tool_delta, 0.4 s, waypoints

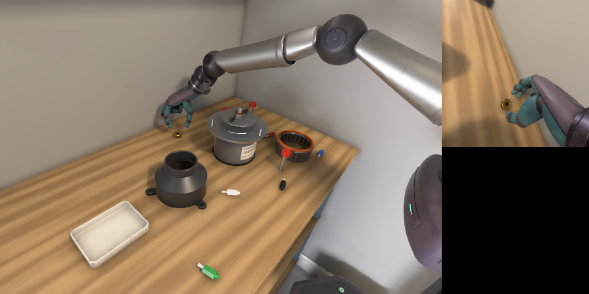R -110 431 719, 0 100 0, -100 0 -4, 39, tips 14 20 125, 24 74 125, 6 74 125, -10 40 66, -22 39 60. Base. Camera 483, 5 58 81, 100 -8 0

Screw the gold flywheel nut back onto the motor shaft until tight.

R498506538500499500499t500500500i500500500m500500500r500500500l500500500 B500500500
